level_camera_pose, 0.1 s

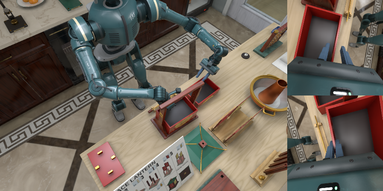R 150 963 523, 37 90 24, 54 0 -84, 6. L 360 977 717, -42 86 -31, -60 -1 80, 36. Base. Camera 1064, -1 86 52, 100 1 0
R538741381537590524554500416006 L590744429458586469440499580036 B500500500

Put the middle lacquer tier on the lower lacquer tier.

R538741381537590524554500416045
